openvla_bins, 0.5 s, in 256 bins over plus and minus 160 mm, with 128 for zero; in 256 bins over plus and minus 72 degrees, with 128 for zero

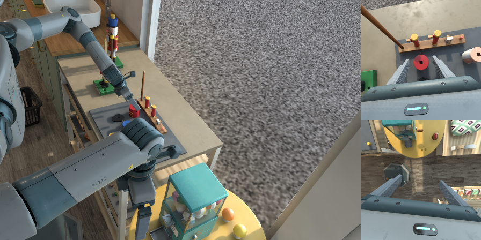R -118 228 749, -16 72 67, 33 68 -66, 128. L -256 -93 1641, 28 50 82, 51 64 -57, 79. Base. Camera 1168, 16 -73 -67

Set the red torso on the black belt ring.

128 128 128 128 128 128 255 123 146 146 128 128 128 157 128 128 128
